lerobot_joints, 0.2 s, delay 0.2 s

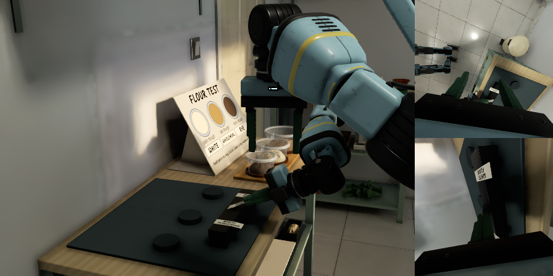R joints 130 19 -109 113 27 -92 22, 602 -67 882, 89 -13 -43, -43 6 -90, 0. L joints 156 35 -88 81 -65 113 142, 517 218 1122, 0 0 -100, 100 0 0, 66. Torso joints 308. Base. Camera 450 1000 1370, 22 -93 -28, -97 -22 -3
{"right_j1.pos": 130.2, "right_j2.pos": 18.8, "right_j3.pos": -109.4, "right_j4.pos": 113.2, "right_j5.pos": 27.1, "right_j6.pos": -92.1, "right_j7.pos": 21.6, "right_grip.pos": 0, "left_j1.pos": 155.8, "left_j2.pos": 35.1, "left_j3.pos": -88.3, "left_j4.pos": 81.5, "left_j5.pos": -65.5, "left_j6.pos": 113.4, "left_j7.pos": 142.0, "left_grip.pos": 60, "t1.pos": 308.1, "forward.pos": 0.0, "left.pos": 0.0, "turn_left.pos": 0.0}

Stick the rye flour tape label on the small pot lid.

{"right_j1.pos": 133.8, "right_j2.pos": 25.1, "right_j3.pos": -104.6, "right_j4.pos": 115.2, "right_j5.pos": 35.3, "right_j6.pos": -91.6, "right_j7.pos": 20.5, "right_grip.pos": 0, "left_j1.pos": 156.0, "left_j2.pos": 35.0, "left_j3.pos": -88.3, "left_j4.pos": 81.3, "left_j5.pos": -65.4, "left_j6.pos": 113.5, "left_j7.pos": 142.0, "left_grip.pos": 60, "t1.pos": 307.0, "forward.pos": 0.1, "left.pos": -0.2, "turn_left.pos": 0.0}
